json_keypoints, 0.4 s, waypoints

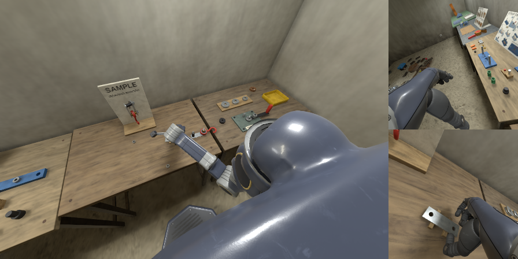R 506 -216 848, 0 0 -100, 83 -55 0, 26, tips 16 18 107, 16 76 107, 6 44 74, -10 40 66, -21 39 59. L 341 480 1214, 25 8 -97, -3 -100 -9, 96, tips 15 12 123, 21 -106 124, 4 -106 125, -13 -107 122, -28 -104 102. Base. Head -36 53. Camera 92 -43 1507, 49 -36 -80, -59 -81 0
{"right": {"points": [505.8, -215.9, 968.5, 486.7, -203.2, 848.4, 525.3, -228.9, 848.5], "thumb": [16.3, 18.4, 106.8], "index": [16.2, 75.7, 107.4], "middle": [6.5, 43.7, 74.2], "ring": [-9.5, 40.4, 65.9], "little": [-21.1, 38.9, 59.3]}, "left": {"points": [311.1, 470.2, 1330.1, 339.5, 421.9, 1209.2, 342.5, 537.5, 1219.3], "thumb": [15.0, 12.0, 123.1], "index": [21.1, -105.7, 124.2], "middle": [4.0, -106.2, 125.3], "ring": [-12.5, -106.9, 121.5], "little": [-28.1, -104.4, 102.2]}, "base": [0.0, 0.0, 0.000], "head": [-0.635, 0.920]}

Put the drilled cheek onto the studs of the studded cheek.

{"right": {"points": [516.4, -201.3, 948.5, 497.3, -188.7, 828.4, 536.1, -214.4, 828.5], "thumb": [16.3, 18.3, 106.8], "index": [16.0, 75.7, 107.3], "middle": [6.5, 43.7, 74.3], "ring": [-9.5, 40.2, 65.1], "little": [-20.9, 38.9, 59.1]}, "left": {"points": [311.5, 469.9, 1330.1, 339.9, 421.7, 1209.2, 342.9, 537.2, 1219.5]}, "base": [-0.3, 0.0, 0.000]}
